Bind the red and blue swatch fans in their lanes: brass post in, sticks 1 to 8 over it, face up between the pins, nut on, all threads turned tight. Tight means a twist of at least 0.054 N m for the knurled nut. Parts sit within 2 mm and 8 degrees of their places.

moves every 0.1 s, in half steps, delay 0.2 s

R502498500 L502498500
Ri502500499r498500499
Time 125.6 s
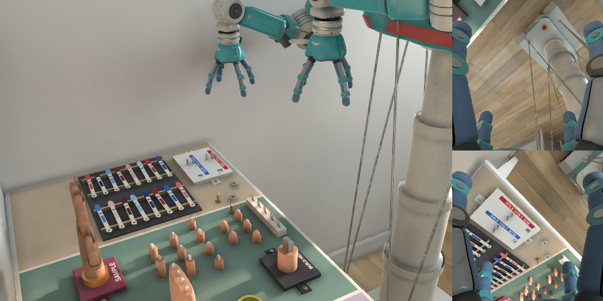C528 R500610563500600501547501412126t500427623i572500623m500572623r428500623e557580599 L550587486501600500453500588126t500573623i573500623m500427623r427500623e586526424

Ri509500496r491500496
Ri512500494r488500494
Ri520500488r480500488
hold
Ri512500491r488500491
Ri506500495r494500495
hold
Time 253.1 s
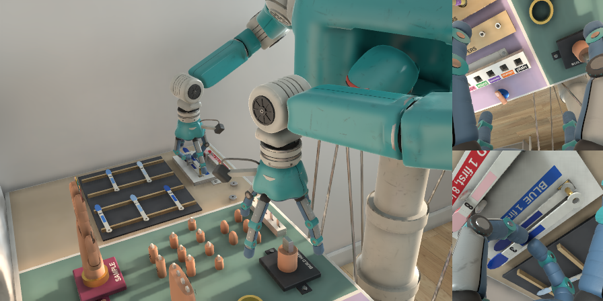C528 R471654536500600504410501457005t500491612i587500616m500509612r414500616e527571570 L517610396500600500428500570126t500573623i573500623m500427623r427500623e568545346

R500508502
R500508502
R500508500
R500506500
R502502500
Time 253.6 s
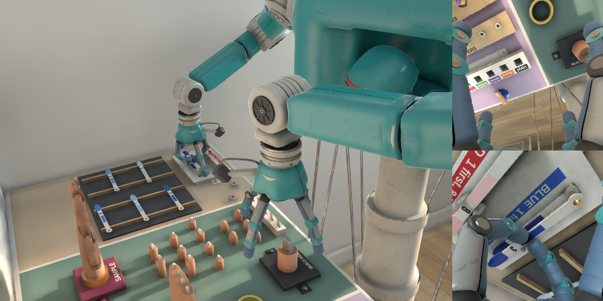C528 R471656536500600505410502456005t500491612i587500616m500509612r414500616e526572569 L517610396500600500428500570126t500573623i573500623m500427623r427500623e568545346

hold
hold
hold
R500506500504500503500
R500512500505500503500
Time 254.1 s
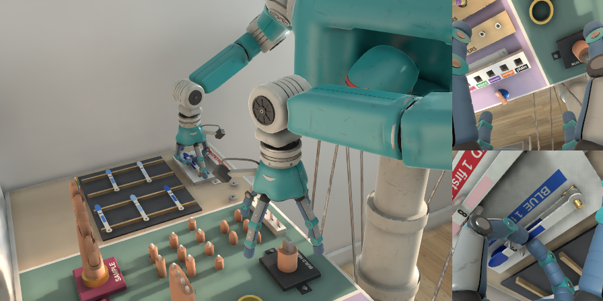C528 R471657536499600505410502456005t500491612i587500616m500510612r414500616e526573569 L517610396500600500428500570126t500573623i573500623m500427623r427500623e568545346

R500508500
hold
hold
hold
Rt500502499m500497498
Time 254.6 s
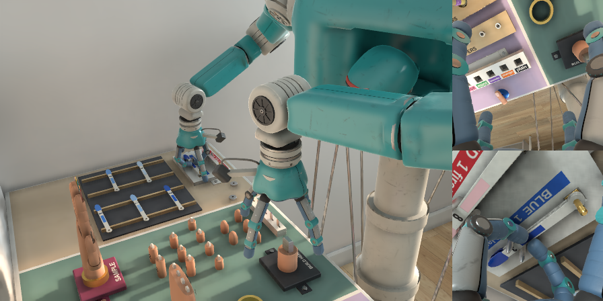C528 R471659536498600507410502456005t500491612i587500616m500509612r414500616e526574568 L517610396500600500428500570126t500573623i573500623m500427623r427500623e568545346

Rt500501500m500499500
Rt500498500m500502500
Rt500497500m500503500
Rt500495500m500504500r499500500
Ri505500497m500503500r495500496
Ri507500495r493500495
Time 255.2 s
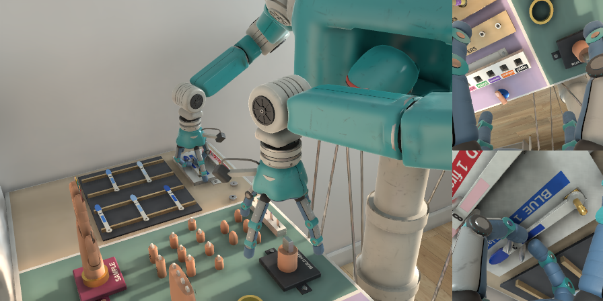C528 R471659536498600507410501456007t500490612i587500616m500510612r414500616e526574568 L517610396500600500428500570126t500573623i573500623m500427623r427500623e568545346

Rt500500499i507500494r496500497
R500486498i505500496r496500497
R501466496r497500497
R495458475i502500498r497500497
R486468438496500499500i503500497r497500497
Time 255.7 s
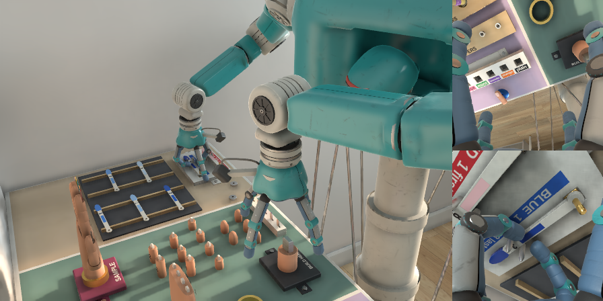C528 R471658536498600507410501456013t500487611i592500612m500513612r408500612e526574568 L517610396500600500428500570126t500573623i573500623m500427623r427500623e568545346

R475482409495502497500
R472492396i502500498r497500497
R474496397496500497500
R475496399495500497500
R478502414494500499500i502500498
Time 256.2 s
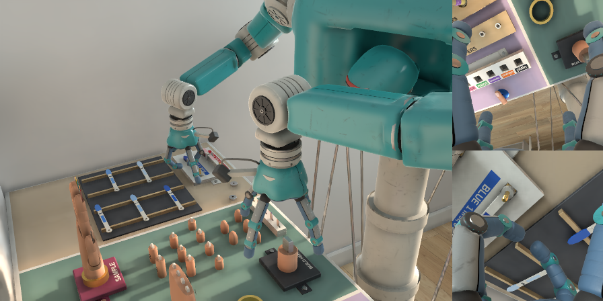C528 R465652515499600505410502457013t500487611i593500611m500513612r409500613e513581561 L517610396500600500428500570126t500573623i573500623m500427623r427500623e568545346

R483512431496500499500
R489522455i502500498
R496528479498500500500i502500498
R501522496i502500498
Ri502500498
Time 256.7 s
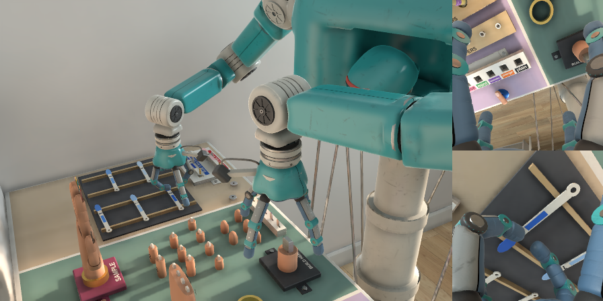C528 R461655497501600502410502457013t500487611i592500612m500513612r409500613e505589552 L517610396500600500428500570126t500573623i573500623m500427623r427500623e568545346

R500500500
hold
Ri504500497
hold
hold
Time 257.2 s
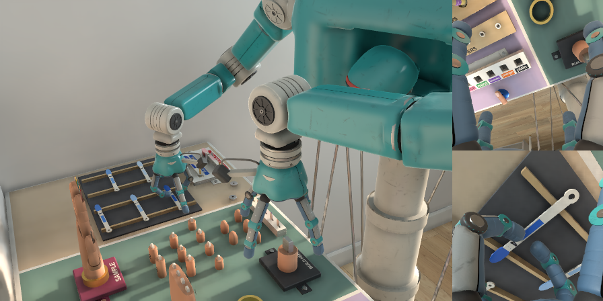C528 R460658497501600501410501457013t500487611i590500614m500513612r409500613e505591551 L517610396500600500428500570126t500573623i573500623m500427623r427500623e568545346

R500504502i503500497
R500510502i503500497
R502510500498498500500i503500497
R502508500i502500498
hold
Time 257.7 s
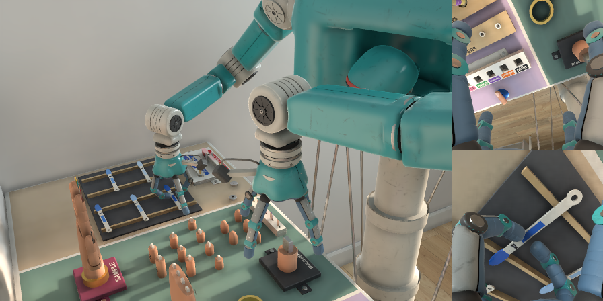C528 R460659497501600501410501456013t500487611i592500612m500513612r409500613e505591550 L517610396500600500428500570126t500573623i573500623m500427623r427500623e568545346

hold
Ri504500496
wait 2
Rt500505500m500494499r495500495
hold
Rt500505500
Rt500505500m500495500
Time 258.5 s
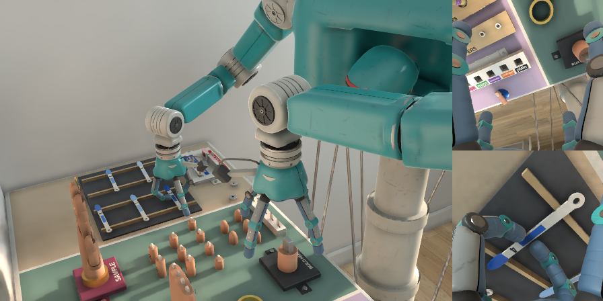C528 R461660497501600500410501456006t500490611i592500612m500510611r408500613e505591550 L517610396500600500428500570126t500573623i573500623m500427623r427500623e568545346

Rt500501499m500497498
Rt500502498i502500498m500496497r498500498
R500492500t500502497i501500499m500496496r499500500
R500478500i499500500
R502462509r501500500
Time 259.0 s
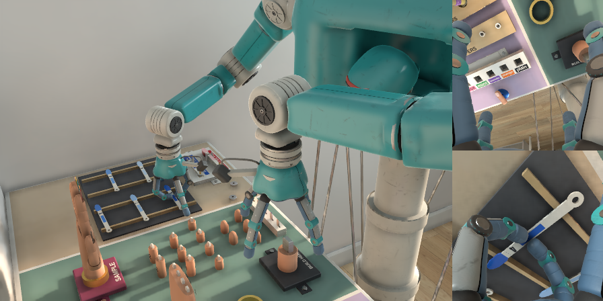C528 R461660497501600500410501456005t500491612i592500613m500509612r408500613e505591550 L517610396500600500428500570126t500573623i573500623m500427623r427500623e568545346

R506448520502500500500e506480520
R512454543i502500498r504500503
R520474573502500500500
R526492595
R527498601502502502500
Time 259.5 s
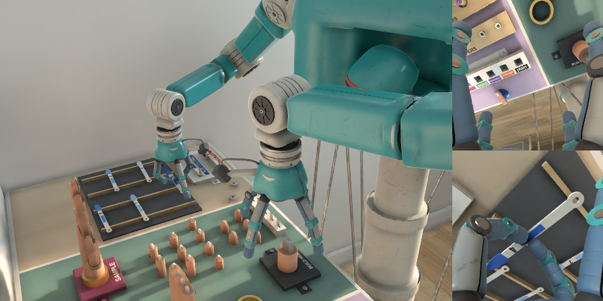C528 R463650506501600502410502456005t500491611i587500616m500509611r411500614e510584558 L517610396501600500428500570126t500573623i573500623m500427623r427500623e568545346

R523498597
R523498588502500500500
R520500573504500501500
R516504560
R510510543
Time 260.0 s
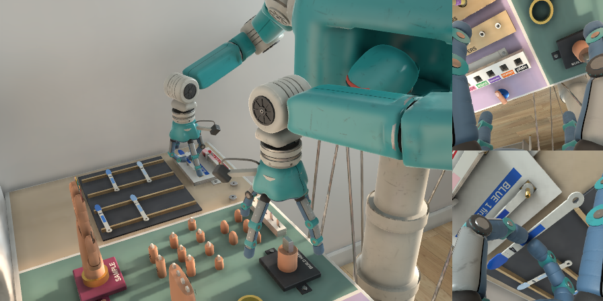C528 R469650529500600503410501456005t500491611i587500616m500509611r412500615e522574568 L517610396501600500428500570126t500573623i573500623m500427623r427500623e568545346

R504516521
R503514507
hold
hold
hold
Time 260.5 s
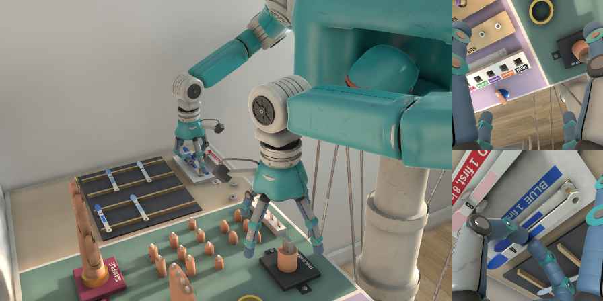C528 R471653536500600504410502457005t500491611i587500616m500509611r412500615e527571570 L517610396501600500428500570126t500573623i573500623m500427623r427500623e568545346

R500500500
R500502500
R500506500
R500508500
R500510500
R500508500
